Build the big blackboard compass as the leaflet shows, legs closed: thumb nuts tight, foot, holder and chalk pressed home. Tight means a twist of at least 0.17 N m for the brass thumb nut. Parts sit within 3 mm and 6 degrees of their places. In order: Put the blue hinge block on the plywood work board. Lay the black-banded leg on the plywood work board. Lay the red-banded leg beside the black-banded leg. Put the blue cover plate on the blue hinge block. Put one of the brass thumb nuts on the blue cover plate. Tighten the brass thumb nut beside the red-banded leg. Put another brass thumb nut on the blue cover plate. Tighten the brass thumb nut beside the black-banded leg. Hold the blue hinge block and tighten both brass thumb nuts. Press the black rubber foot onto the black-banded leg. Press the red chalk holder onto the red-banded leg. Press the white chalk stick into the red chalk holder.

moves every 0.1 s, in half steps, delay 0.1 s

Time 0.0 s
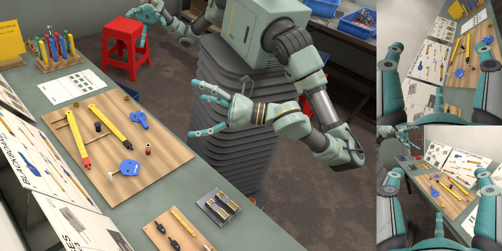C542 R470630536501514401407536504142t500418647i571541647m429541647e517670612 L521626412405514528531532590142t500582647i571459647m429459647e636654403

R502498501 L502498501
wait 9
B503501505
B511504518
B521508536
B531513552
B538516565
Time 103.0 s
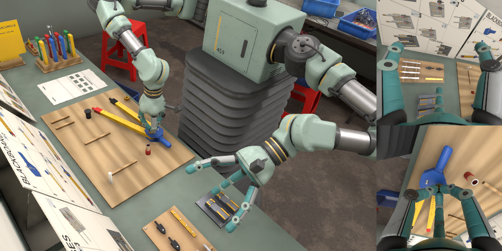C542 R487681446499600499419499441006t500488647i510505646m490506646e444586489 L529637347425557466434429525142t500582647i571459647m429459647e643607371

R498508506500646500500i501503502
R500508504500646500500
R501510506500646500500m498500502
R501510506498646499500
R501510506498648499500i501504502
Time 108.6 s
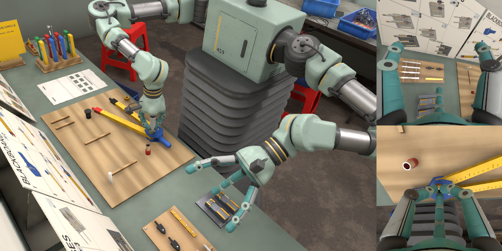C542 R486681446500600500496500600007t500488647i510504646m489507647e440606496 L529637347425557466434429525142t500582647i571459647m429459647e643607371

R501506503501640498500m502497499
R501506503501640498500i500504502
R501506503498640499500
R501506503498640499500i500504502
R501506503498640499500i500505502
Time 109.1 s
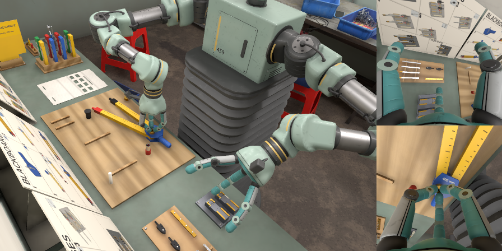C542 R487681446500600500586500550007t500488647i510504646m489507647e440619499 L529637347425557466434429525142t500582647i571459647m429459647e643607371

R499506502500640500500m503497498
R499506502500642500500
R499506502500642500500m504497498
R499506502500640500500i501505503
R498506503500640500500
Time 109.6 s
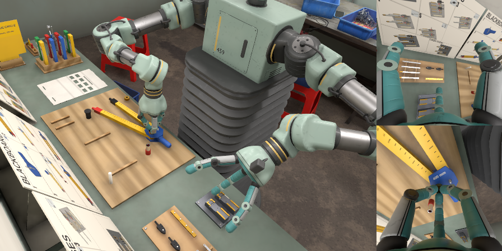C542 R487681446500600500594500465007t500488647i509505646m489506647e442627500 L529637347425557466434429525142t500582647i571459647m429459647e643607371

R498508503500632500500m505497498
R500508504499598502500i501506502m505497497
hold
Ri502506502
hold
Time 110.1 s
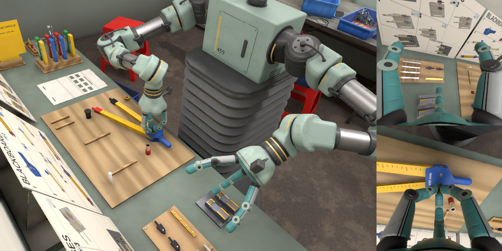C542 R487681446500600499541499409007t500488647i509505646m489506647e445635501 L529637347425557466434429525142t500582647i571459647m429459647e643607371

Rm506496497
hold
R500502504t500492500i510510502m498501497 Lt500492500i493504500m507504500
R500494504t500485500i518515502m491506497 Lt500488500i489506500m511506500
R496476510i521516501m488507497 Lt500489500i490506500m510506500
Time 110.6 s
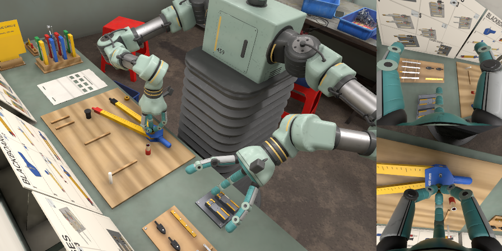C542 R487682446500600499539499408009t500487647i510506646m489506647e445636501 L529637347425557466434429525142t500580647i569460647m431460647e643607371

R490456520i511506500m490506501 Lt500492500i491505500m509505500
R479448541500500500500i501497499m494503502 Lt500494500i490506500m510506500
R463458569500496500500i496494499 Lt500495500i490506500m510506500
R448474593501492498500 Lt500494500i491505500m509505500
R439488608500490500500m500500501 Lt500493500i490506500m510506500
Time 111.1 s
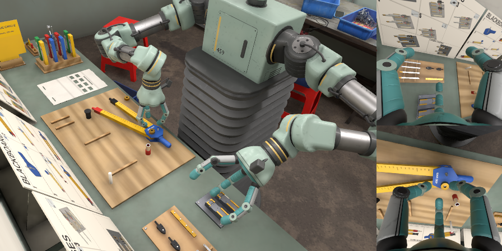C542 R483674453500600500540500408038t500473647i524515647m477513646e440630510 L529637347425557466434429525106t500564647i551471647m449471647e643607371

R434494615500490500500 Lt500492500i490506500m510506500
R435498617500492500500 Lt500492500i490506500m510506500
R435498617500492500500 Lt500492500i490506500m510506500
R436498616500490500500 Lt500491500i490506500m510506500
R436498616502490501500 Lt500492500i489506500m511506500
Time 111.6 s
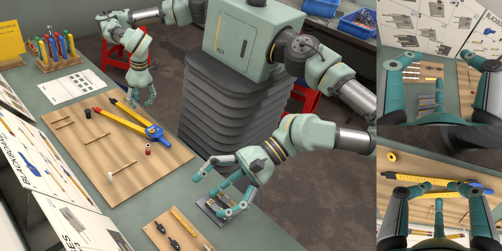C542 R471673474500600499545499411037t500473647i523514646m477513647e437627535 L529637347425557466434429525078t500553647i538478647m462478647e643607371

R436500616502490501500 Lt500489500i489506500m511506500
R440504606502492501500 Lt500488500i489506500m511506500
R450510589500492500500 Lt500488500i489507500m511507500
R465514563 Lt500487499i489507499m511507499
R482516536 Lt500487499i493504499m507504499
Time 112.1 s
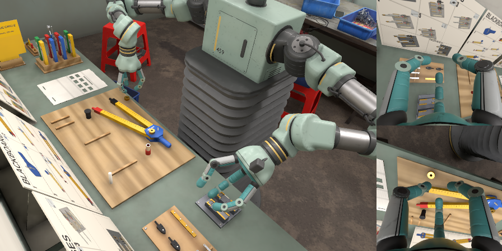C542 R458674497500600500551500414037t500473647i523514646m477513647e442619565 L529637347425557466434429525043t500537647i522487647m478487647e643607371

R493514515 Lt500487500i495503500m505503500
Lt500488500i496502500m504502500
Lt500496500i498501500m502501500
Lt500494497i489506495m511506495
Lt500497500i499500500m501500500
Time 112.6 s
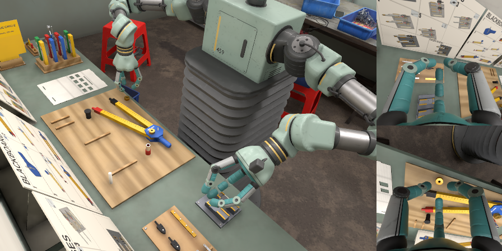C542 R455677501500600500552500415037t500473647i523514646m477513647e444618571 L529637347425557466434429525018t500519647i514492647m486492647e643607371

Lt500495498i495503497m505503497
Lt500491496i490506494m510506494
Lt500501500i501500500m499500500
Lt500498500i497502499m503502499
Lt500495498i491504495m509504495
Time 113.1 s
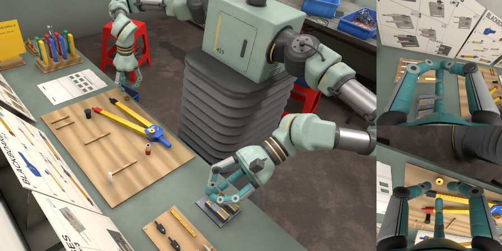C542 R455677501500600500552500415037t500473647i523514646m477513647e444618571 L529637347425557466434429525004t500513644i508497644m492497644e643607371

R501500503t500505500i497498500m504498500 Li491504495m509504495
R502508501i496498500 Lt500504503i506495504m494495504
R500520500i496498500m504498500
R501538498t500504498i495497498m506497498 Li506495503
R500552500t500501500i499499500m501500500 Lt500501501i503498501m497498501
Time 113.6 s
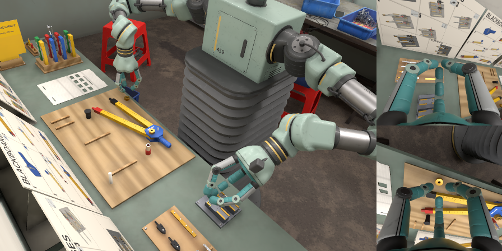C542 R455680501500600500552500415026t500479646i519511646m482510646e444620571 L529637347425557466434429525011t500514646i511494646m489494647e643607371

R500558500
R502554501
R502538501
R502524501
hold
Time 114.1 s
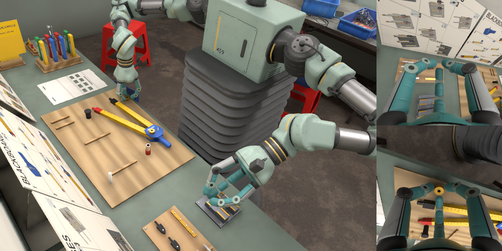C542 R455690501500600500552500415026t500479647i519511646m482511647e445624570 L529637347425557466434429525013t500514647i512493647m488493647e643607371

hold
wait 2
Rt500506500i496498500m504497500
hold
Rt500506500i496498500m505497500
Rt500501500i496497500m504498500
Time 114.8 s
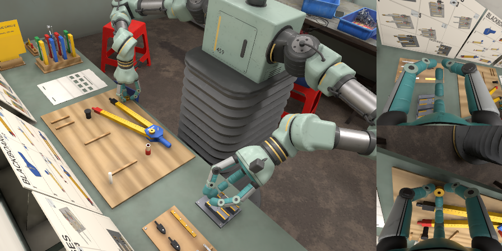C542 R455691501500600500552500415019t500483647i516509646m484509647e445625570 L529637347425557466434429525013t500514647i512493647m488493647e643607371

Rt500504498i497498498m504498498
Rt500508496i492495496m509495495
R501496503t500509495i491495494m511494493
R501488503t500507497i492496496m509494495
R502468501t500507497
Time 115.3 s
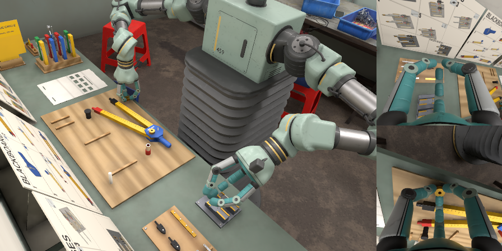C542 R455691501500600500552500415016t500485646i515508646m486509646e445625570 L529637347425557466434429525013t500514647i512493647m488493647e643607371

R502442501500498500500
R505426496500486500500
R508426491500470500500
R513442482500446500500
R521464475500422500500
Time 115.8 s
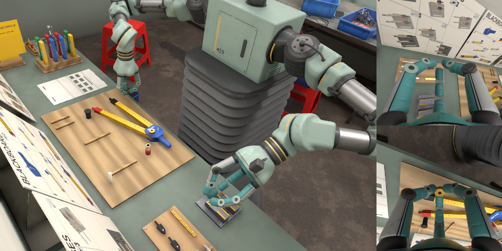C542 R456680500500600499558500418016t500485646i514508646m486509646e444620570 L529637347425557466434429525013t500514647i512493647m488493647e643607371

R525482468502404501500
R529494466502396501500e477492443
R530496464500392500500t500508496i490496495m510492494
R530498464500392500500t500509496i489496495m511491494
R530498464500392500500t500510495i488495494m513491493
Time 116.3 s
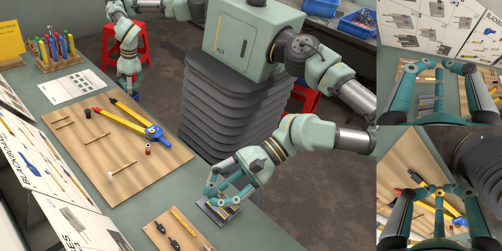C542 R461676493500600500597500477016t500485646i514508646m485508646e439618559 L529637347425557466434429525013t500514647i512493647m488493647e643607371

R529498466500392500500i488494494
R527498465500392500500m514492492
R527498465500392500500i489494494
R528498463500392500500
R529498466500392500500
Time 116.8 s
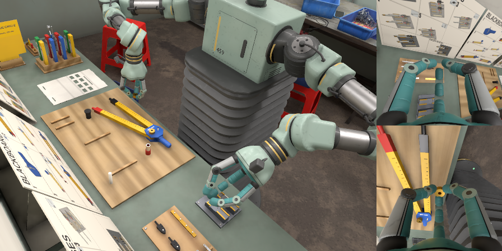C542 R467676485500600500585500552015t500485646i514508645m485508646e436616547 L529637347425557466434429525013t500514647i512493647m488493647e643607371

R529496466500392500500
R529496466500392500500
R529498466500392500500
R530498464498392499500
R529498466498392499500
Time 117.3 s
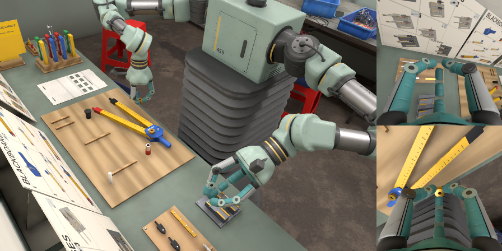C542 R472676478500600500531500595015t500485646i514508645m485508646e434613537 L529637347425557466434429525013t500514647i512493647m488493647e643607371

R527496465498392499500
R529498466500390500500
R529498466500390500500
R529498466500392500500
R527498465500392500500
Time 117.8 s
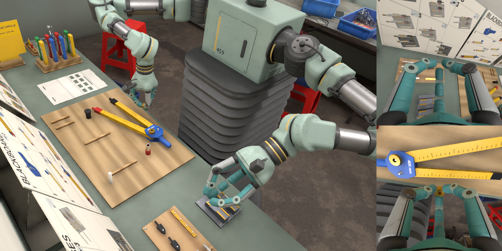C542 R478676470500600500448500585015t500485646i514508645m485508646e433607521 L529637347425557466434429525013t500514647i512493647m488493647e643607371

R527496465499392502500
R529498466500392500500
R529496466498392499500
R529498466498392499500
R529498466498392499500
